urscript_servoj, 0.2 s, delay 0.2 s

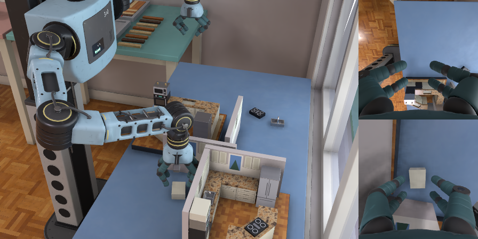R joints 69 60 -83 102 77 -81 -151, 460 -274 59, 0 0 -100, -97 -25 0, 50, tips 19 -33 131, 19 33 131, -19 33 131, -19 -33 131. L joints 86 95 -75 133 -82 98 39, 329 348 226, 0 0 -100, 100 1 0, 37, tips 19 27 111, 19 -27 111, -19 -27 111, -19 27 111. Torso joints 704. Base. Camera 714 -1093 894, -24 77 -59, 96 29 0
servoj([1.1968, 1.0443, -1.4567, 1.7887, 1.3442, -1.4067, -2.6408]) # right
rq_move(141) # right
set_thumb([0.019, -0.033, 0.131]) # right
set_index([0.019, 0.033, 0.131]) # right
set_middle([-0.019, 0.033, 0.131]) # right
set_ring([-0.019, -0.033, 0.131]) # right
servoj([1.5092, 1.6615, -1.3068, 2.3193, -1.4324, 1.7129, 0.6815]) # left
rq_move(171) # left
set_thumb([0.019, 0.027, 0.111]) # left
set_index([0.019, -0.027, 0.111]) # left
set_middle([-0.019, -0.027, 0.111]) # left
set_ring([-0.019, 0.027, 0.111]) # left
set_torso([0.704])
set_base([0.000, 0.000, 0.0000])

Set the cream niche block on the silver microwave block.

servoj([1.1771, 1.0334, -1.4665, 1.7705, 1.3271, -1.3804, -2.6430]) # right
set_index([0.019, 0.034, 0.131]) # right
set_ring([-0.019, -0.034, 0.131]) # right
servoj([1.5091, 1.6605, -1.3067, 2.3186, -1.4323, 1.7133, 0.6819]) # left
set_thumb([0.019, 0.026, 0.111]) # left
set_index([0.019, -0.026, 0.111]) # left
set_ring([-0.019, 0.026, 0.111]) # left
set_base([0.000, 0.000, 0.0001])
